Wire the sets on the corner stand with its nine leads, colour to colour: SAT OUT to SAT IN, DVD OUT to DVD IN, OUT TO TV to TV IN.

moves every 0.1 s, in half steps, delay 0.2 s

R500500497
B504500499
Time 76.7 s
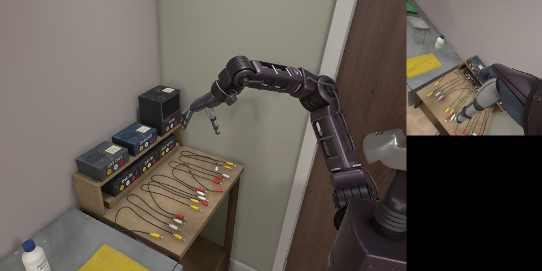C531 R497605433500600500403500526081t513490603i518589604m503590605r489590602l476588586e581581446

B514501495
B528501491
R492502500 B541501487
B551501483
B558502481
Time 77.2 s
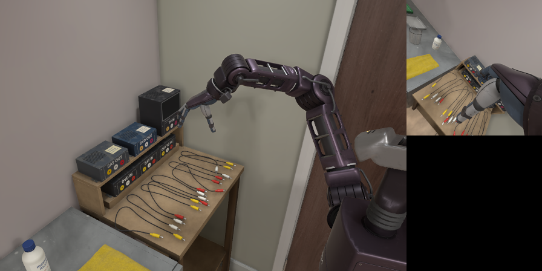C531 R492604437500600500404500527081t513490603i518589604m503590605r489590602l476588586e577582447

B561502480
B560502480
B555501482
B548501484
B538501487
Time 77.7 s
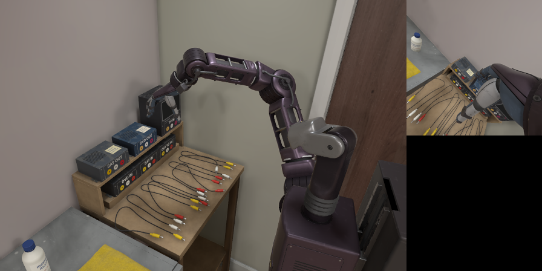C531 R466605453500600500406500534081t513490603i518589604m503590605r489590602l476588586e554582457

B526501491
B512501496
hold
hold
hold
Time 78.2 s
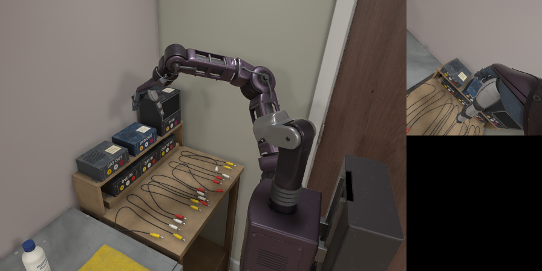C531 R455605462500600500407500537081t513490603i518589604m503590605r489590602l476588586e541581463

hold
hold
hold
hold
hold
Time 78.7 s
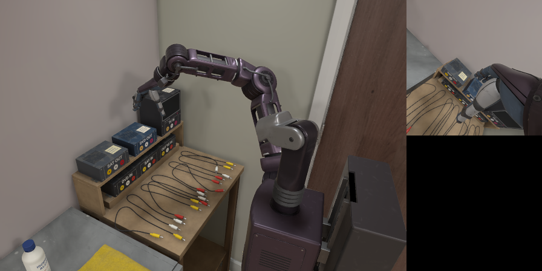C531 R455605461500600500407500537081t513490603i518589604m503590605r489590602l476588586e541582463

R500494497
R500484497e502484501
R500470497e502470501
R501458498e502460501
R501448498e498456499
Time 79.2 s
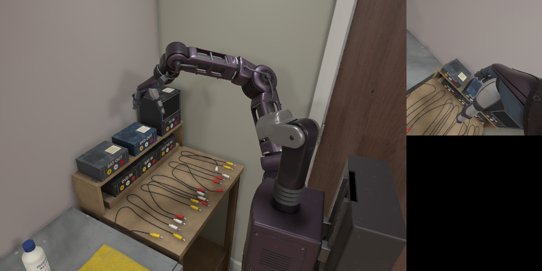C531 R455603461500600500407500537081t513490603i518589604m503590605r489590602l476588586e541580463

R501446496e498454499
R501450496e498454499
R500456497e500458500
R500458497e502460501
R500460497e500460503
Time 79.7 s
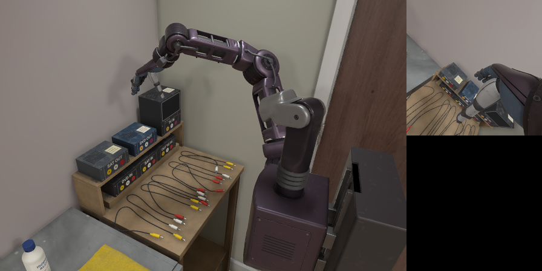C531 R456590461500600500407500537081t513490603i518589604m503590605r489590602l476588586e540569463

R500458497e500458503
R501454498e502456501
R501456498e502456501
R500456497e502456501
R500454497e500456500
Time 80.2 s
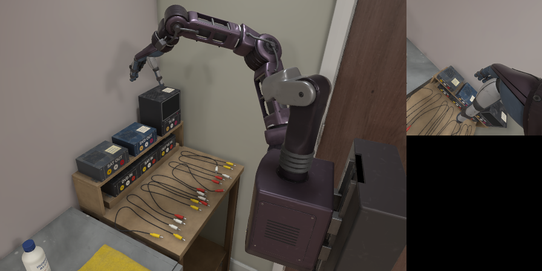C531 R456579461500600500407500537081t513490603i518589604m503590605r489590602l476588586e540558463

R500456497e500458500
R501464496e503460502
R501474496e503464505
hold
hold
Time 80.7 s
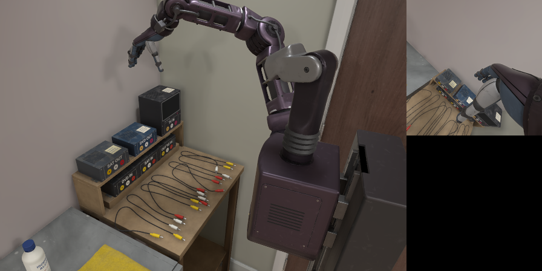C531 R455568461500600500407500537081t513490603i518589604m503590605r489590602l476588586e540547463

hold
R500496497
hold
hold
E498507
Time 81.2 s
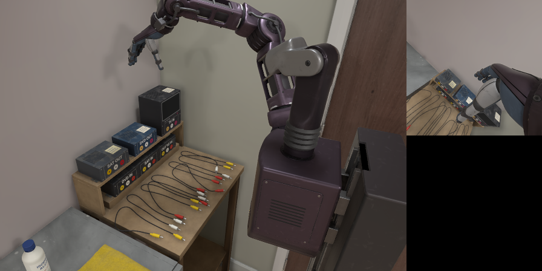C531 R455568461500600500407500537081t513490603i518589604m503590605r489590602l476588586e541544463

E490529
E480557
E473577
E473577
E481555
hold
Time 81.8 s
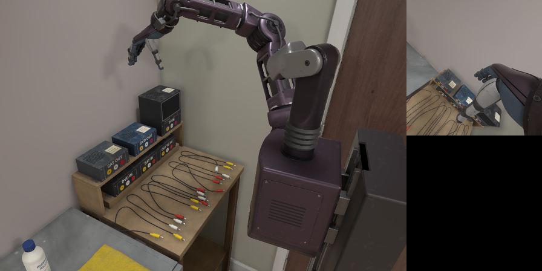C531 R455568461500600500407500537081t513490603i518589604m503590605r489590602l476588586e541544463

hold
hold
hold
hold
hold
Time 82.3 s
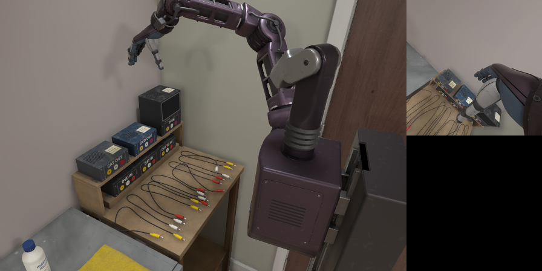C531 R456568461500600500407500537081t513490603i518589604m503590605r489590602l476588586e541544463

hold
Ri499500500m500496500r500499500
Ri498500500m500476497r500485501l500495502
Ri496500500m501455480r501459492l503472506
Ri496500500m502456466r502448467l506450491
Rm501474463r502464457l506453467
Rr501486465l501475462
Rl501495476
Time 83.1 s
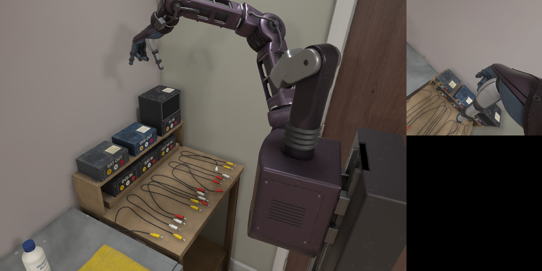C531 R456568461500600500407500537063t513490603i514589604m504541579r491539582l481546585e541544463

Rm500499497l500501491
R499500497t500504501i500496501r500500498l501501496
R500512493494502499500t500509499i500490496m500500499
R500528488483502497500t500512495i500488491
R499554483467506497500t500513489i500490488r500500499
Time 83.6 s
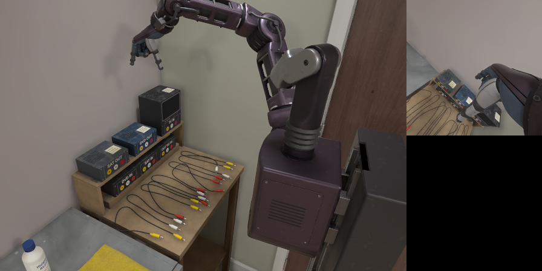C531 R455568461500600499407500537056t513492604i513584605m505536563r491533556l482533551e541544463

R497578477450510494500t500512488i500491489
R496600472433516491500t500512491i500490494
R494610466418524489500t501511496i501490498
R494608464409532488500t501510499i501489500
R495598465408538487500t500504499i500498499
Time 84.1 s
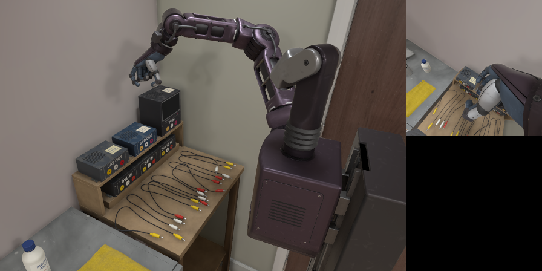C531 R455586455503591458412522541026t513513591i513565591m505537562r491533555l482533550e540553472

R497586466407544484500t500509497i501492496m500500498r500501498l500500498
R499576467409548481500t500503500i500497500m501500500r500501500l500500499
R498568468411552477500t500501500i501494499
R499564471412554471500t501510497i502486495m500500498r500500499l500500499
R499562474416556466500t501501500i500500501m499500501r500499501l500500501e522552518
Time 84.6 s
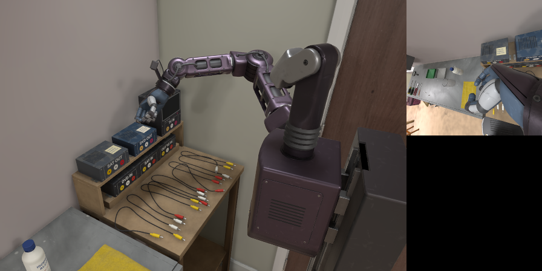C531 R453608444485532406434567534010t514523590i515555590m506536562r491534555l482533549e543575485

R501562475420556462500i499505503
R501566475424556455500r500500501
R501570475427554450500t500498501
R502576473432554443500
R504580474437554437500
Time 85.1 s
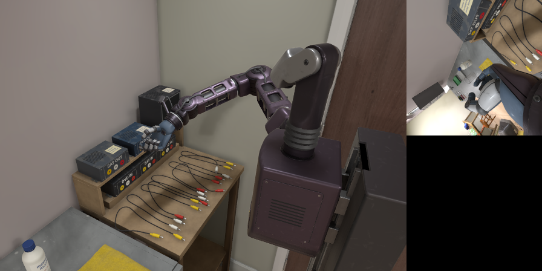C531 R451623439439479424472596496009t515524590i515555592m505536563r492534556l482533550e547588489

R504586474443556431500
R504590474451554426500
R502594473456554422500
R501596475460554418500
R503596476466554417500e399464451
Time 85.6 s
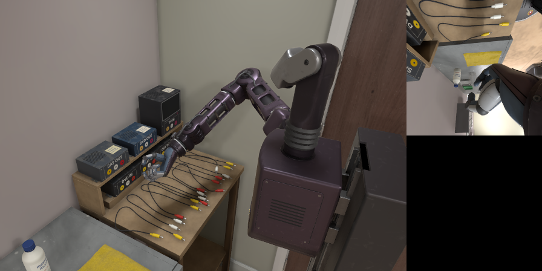C531 R451646434404500473515584448009t515524590i515555592m505536563r492534556l482533550e539591488

R503592476473552416500e388458433
R501568482482542433500e410468440
R500542488487530455500e442482456
R502530492492522467500e466498475
R502528492492520470500e474508482
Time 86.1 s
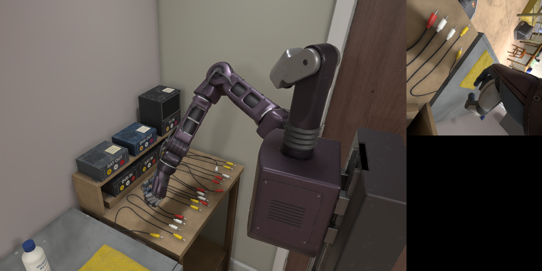C531 R451670430420559506531551420009t515524590i515555592m505536563r492534556l482533550e514583476

R502526489492520470500
R501530487490524466500e493554508
R500544484485538447500e495590513
R500556484479552429500e482606499
R499556483474562419500
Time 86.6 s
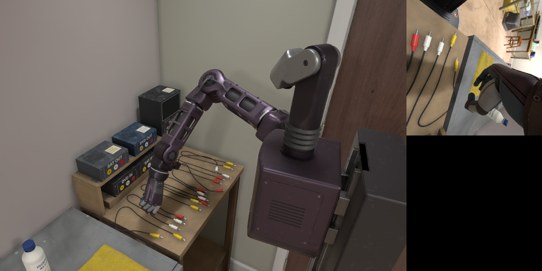C531 R452679429443581515527535410009t515524590i515555592m505536563r492534556l482533550e508588472

R498550480471564420500
R497540482472560430500
R498536485474554438500
R499530490478542454500
R500524493485530470500
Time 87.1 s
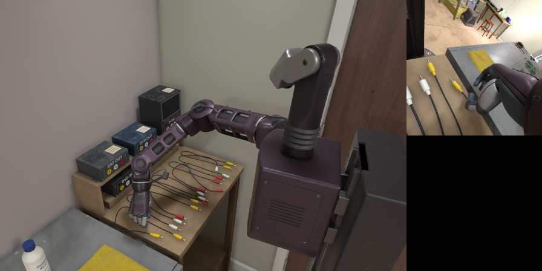C531 R454692424514599504488505401009t515524590i515555592m505536563r492534556l482533550e501612467

R500514496493516484500e500534488
R499508497e503522495
R501504498
R501502498500500500500
hold
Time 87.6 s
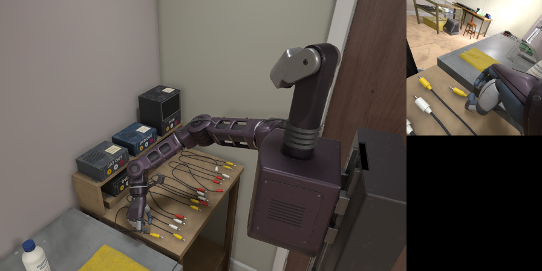C531 R454697423533594490471500404009t515524590i515555592m505536563r492534556l482533550e500623462

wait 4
R501498498
R502498497
hold
hold
R504500498
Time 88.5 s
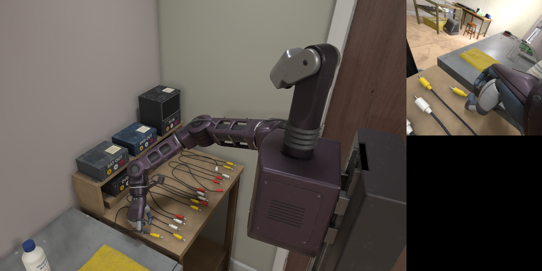C531 R454697423533594490471500404009t515524590i515555592m505536563r492534556l482533550e500623462

R515512495500502500500
R527528493502504501500
R533538492
R527538493500502500500
R516528493500502500500
R507520497
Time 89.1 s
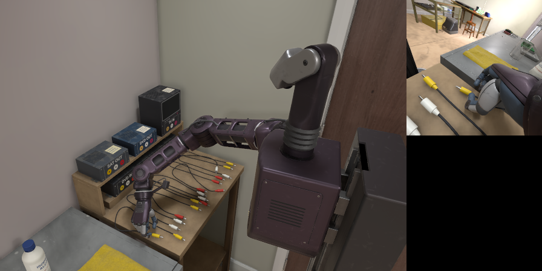C531 R459702422532594490469500405009t515524590i515555592m505536563r492534556l482533550e503625464

R501510498
hold
hold
hold
Rt499499501
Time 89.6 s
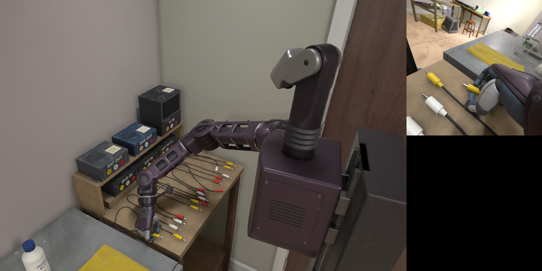C531 R461706421532594489468500405009t515524590i515555591m505536563r492534556l482533550e504628464

Ri499501501
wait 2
Rt499504501i500496501
Rt500505500
Ri501495500
Ri501495500
Ri501495500
Rt499497500i499500500
Rt500502498i500496497m500500499r500500499l501500499
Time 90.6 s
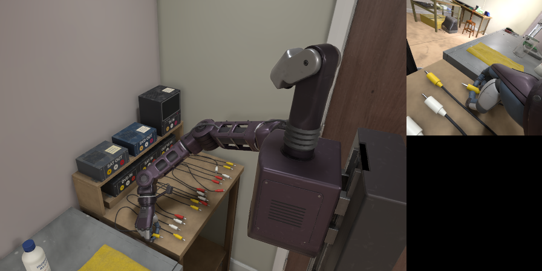C531 R461706421532594489468500405003t515528590i515550592m505536563r492534556l482533550e504628464

Rt500508496i501492495m500500497r500500497l501500498
Rt501512495i502489494
Ri502491495m500500497l500500498
Rt501512495i502489495m500500497r500500498l500500498
R502498497r500500498
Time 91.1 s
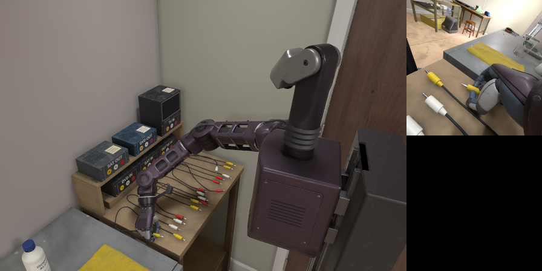C531 R461706421532594489468500405001t515529589i516547590m505536560r492534553l482533548e504628464

R501492498m501500497r500500498l501501498
R501482498501502498500t501510495i501491495r500500498
R496472502508512495500t501506497i500495497m500500497r500500498l500500498e497466512
R493464508514526492500t501505498i500496498r500500498l500500498e496448519
R489458514523544486500m500501498r500501498e501438522
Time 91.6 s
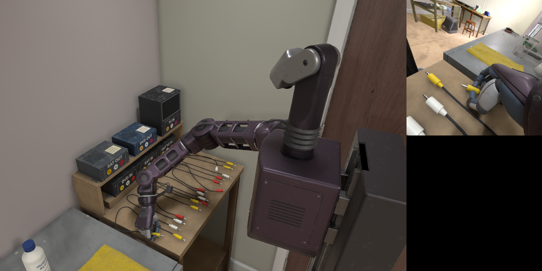C531 R461705421533594489468501405000t515529590i516547591m506536556r492534551l483534546e504627465

R485458521529564478500i501494498l500501499e500436519
R481460528530580473500t501507497i501493497m500501499r500501499e501432514
R480468534524592472500t501508496i501492495r500501499l500501499e502444513
R477474538517598475500t502510495i502491494e517464519
R477482542510604480500t502511495i502490494e527482525
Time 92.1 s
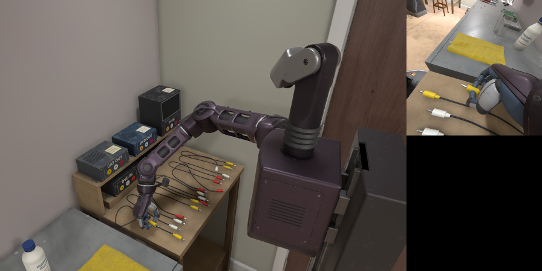C531 R458695427543590491432526431001t515529590i516548592m506537553r492535548l482534543e503612469

R479488543503606488500t502512494i502489494r499501499e534494529
R483496544500606493500i500489493e538498530
R484498542498608496500t502513493i500488493e537506527
R484498539498608499500e537512524
R484500539499608502500
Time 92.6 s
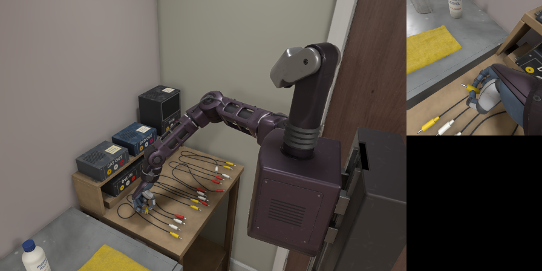C531 R452691437534585459410542511001t515529590i516547591m505538553r491536547l482535543e510607475

R482498538499608502500
R482498538496608502500
R483500536493608500500e496516495
R483500536490606501500
R480498534487600502500
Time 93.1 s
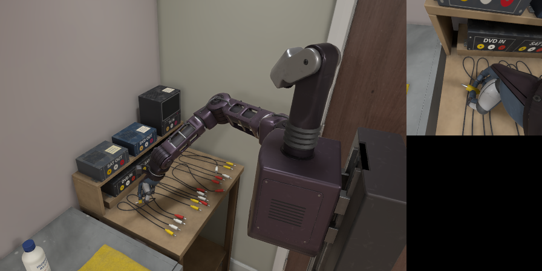C531 R446690447486583447457543579001t515529590i516547591m505538553r491536547l482535543e516611479

R477502531487586502500
R471506529490570501500e476516478
R467508524495552501500e469512474
R465510519499534502500e473514475
R471512513499520502500e474512477
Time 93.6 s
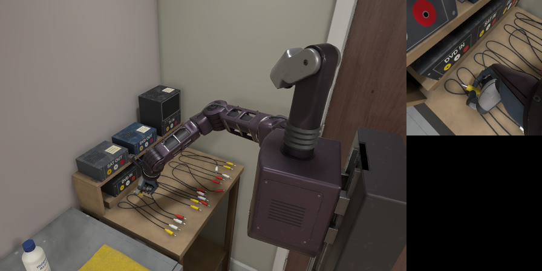C531 R439691457448578467526552581001t515529590i516547591m505538553r491536547l482535543e511616475

R480508509500512500500t502512494i501489494e484510484
R488504504502506501500t503511495i501490495e490506489
Rt502507497i500494497
Rt502506497i499494497
R501498498500500500500
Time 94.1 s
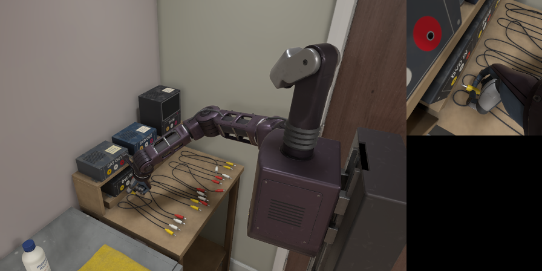C531 R432694461442578477541553574001t515529590i518547591m505538553r491536547l482535543e506619470

R501498498
hold
hold
hold
R497498501500498500500
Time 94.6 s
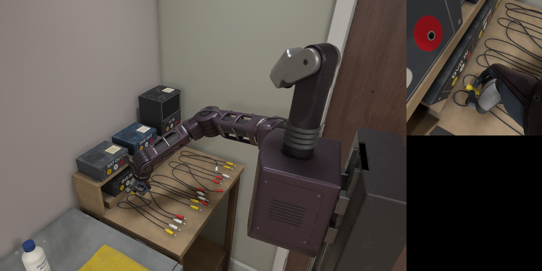C531 R432694461442578477541553574001t517529590i515547592m505538553r491536547l482535543e506619470

R492496502500496500500
R489496503499494497500
R489496503499494497500
R489496503
R492498502
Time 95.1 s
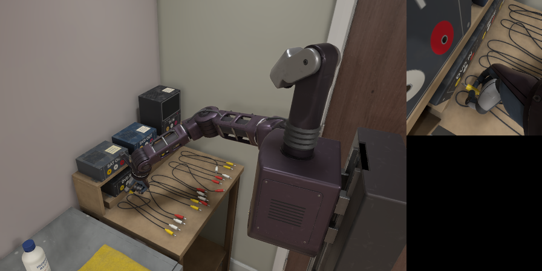C531 R430693462443578475539553575001t517529590i515547592m505538553r491536547l482535543e505619469

R495498501
R496498502
Rt499506498
hold
R499500497
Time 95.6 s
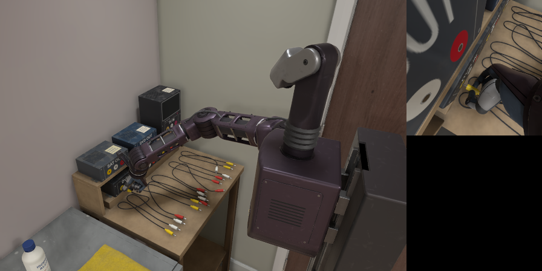C531 R428693463444578474539553576001t516529590i515547592m505538553r491536547l482535543e504619468

hold
hold
hold
R499498497502504504500t501510496i502491495
R499496497504508509500t501512494i502489493
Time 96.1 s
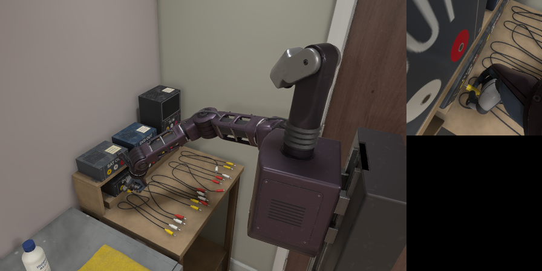C531 R428693463444578474539553576001t515528590i515547592m505538553r491536547l482535543e504619468

R499496497506512513500i502488493
R498496499506512513500t502514493i502485491
R497496498505510508500t502516491i502483488e503512499
R496496500502508504500t503519489i504481486
R495498501502506501500t503521487i505480485
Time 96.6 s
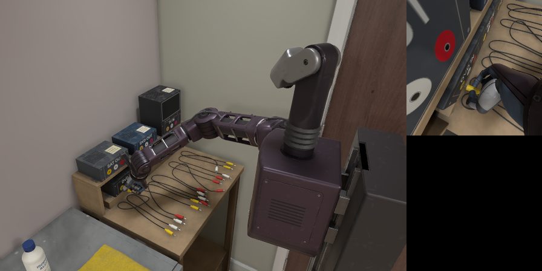C531 R428693463436574482541553574001t515529590i516547592m505538553r491536547l482535543e505620468

R491498504500504500500t504523485i506478482
R488498504499504497500t504523484i506478481
R485496505499506497500
R486496503500508500500
R485496505500508500500
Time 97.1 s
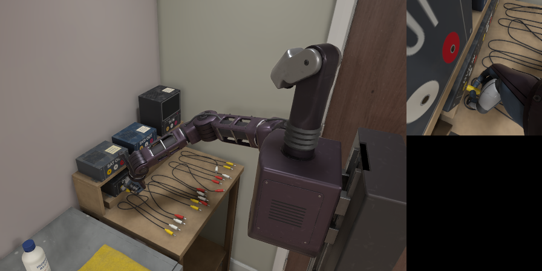C531 R426693464435575485544553572000t515530590i515548592m505538553r491536547l482535543e504621467

R484496507500506500500
R484496507500506500500
R484496507
Rt505523483i506476480
hold
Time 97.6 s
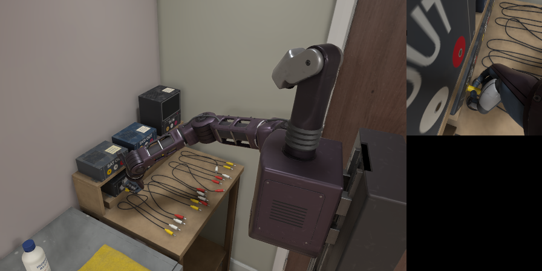C531 R425693465435575489549553569000t513530590i515548592m505538553r491536547l482535543e502622465

hold
R487496502
R485496502
hold
R487498502
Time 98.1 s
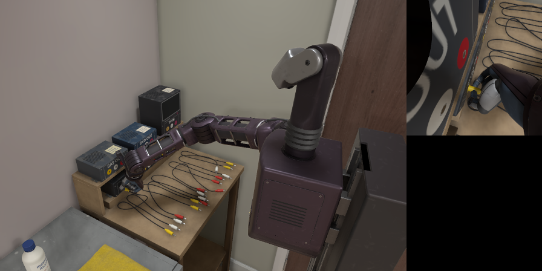C531 R425693465435575489549553569000t512531590i515548592m505538553r491536547l482535543e501622464

R498498499
R508500495e514512511
R510500494e513514510
Re507508504
hold
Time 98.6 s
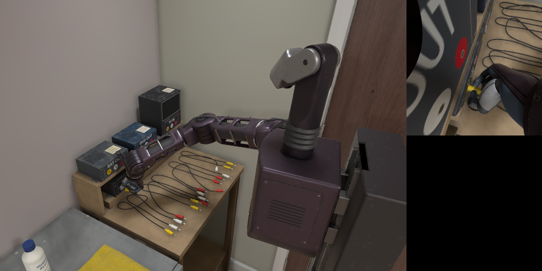C531 R425693465435575489549553569000t513531590i515548592m505538553r491536547l482535543e502623465

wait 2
R505498496t504522485i505478483r500500501l500500501
R504498498t503511494i503488492m500499504r500499503l501499503
Rt501498499i500502498m500500505r501498507l501498506
Rt501493500i499508499m500498507r500499505l500499504
Rt501492500i499509499m500498504
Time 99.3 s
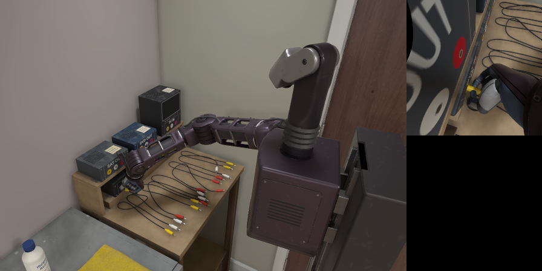C531 R425693465435575489549553569000t513530591i515548592m505537554r491535548l482535544e503624466

Rm500499503r500500502l500500501
R504494498500498500500t500498500i500502500m500501503l500500501
R511490497500492500500i500499501l500500501
R523482497500484500500t500501500m500501501r500500501l500500501
R535476495503476499500
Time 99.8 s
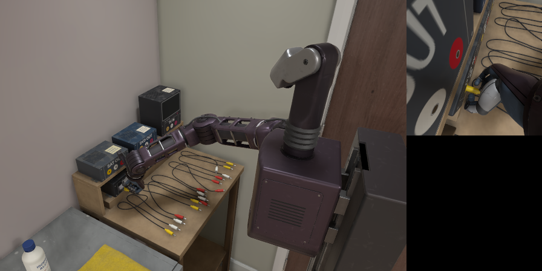C531 R426692465435575488549553569011t515522590i514557591m505536561r492534554l482533548e504623466

R547476491504460498500
R553480485507444497500
R553488481509426496500
R551494477512414496500e552476538
R546502474516404496500e543474530
